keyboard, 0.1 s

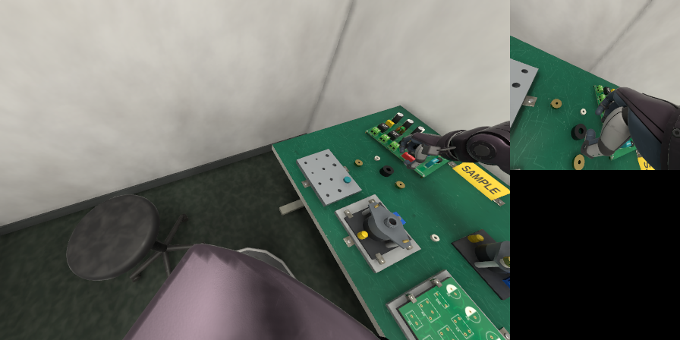R 427 397 296, -1 100 0, 16 0 99, 17, tips 14 18 90, 14 59 91, 5 36 62, -8 33 56, -17 33 50. Base. Camera 1254, 0 84 54, 100 0 0

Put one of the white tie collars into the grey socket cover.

> d5 f5 w19 e4 x9 thumb 0 8 -4 index 2 -11 -4 middle 0 0 -1 ring 0 0 -2 little 0 0 -2
